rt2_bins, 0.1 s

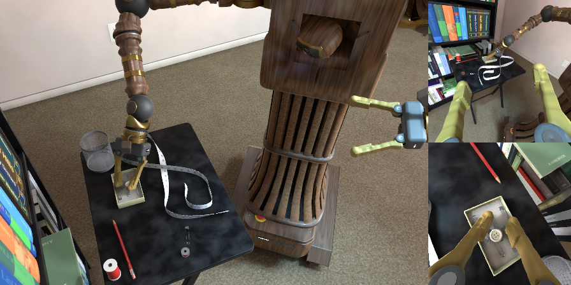R 532 -434 253, 65 -2 -76, -3 -100 1, 23. L 420 93 522, 8 -97 -23, -91 -16 39, 100. Camera 1014 -30 1020, -66 -21 -72, -30 95 1

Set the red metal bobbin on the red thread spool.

0 135 141 133 127 124 130 154 128 128 128 128 128 128 0
